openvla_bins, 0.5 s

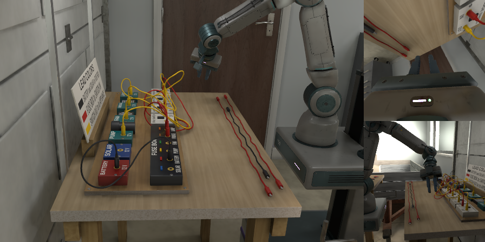R 87 -187 1486, -6 52 85, -93 -34 14, 22. Base. Camera 1266, 3 -93 -36

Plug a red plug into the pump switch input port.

168 161 143 174 104 78 51 128 128 128
